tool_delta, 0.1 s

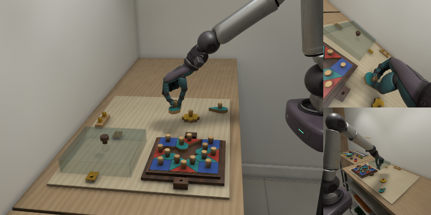R 27 490 1181, -1 100 0, -99 -1 14, 10, tips 14 32 125, 24 57 126, 6 56 125, -10 43 56, -22 42 51. Base. Camera 626, -2 40 92, 100 4 0

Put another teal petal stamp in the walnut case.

R569459499501500499490t502512497i498494498m499496498r500500500l500500500 B500500500
